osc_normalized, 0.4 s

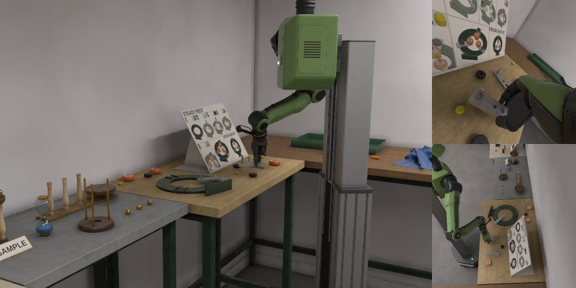R 137 -417 53, 0 0 -100, -27 -96 0, 24, tips 15 26 124, 24 64 126, 7 65 125, -10 41 57. Base. Camera 473 1728 537, -7 -98 -18, -100 7 1

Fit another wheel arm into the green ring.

[0.412, -0.091, 0.271, -0.031, -0.060, 0.651, 0.81, 0.000, 0.000, 0.000, 0.000, 0.000, 0.000, 0.000, 0.000, 0.000, 0.000, 0.000, 0.000, 0.000, 0.000, 0.000]
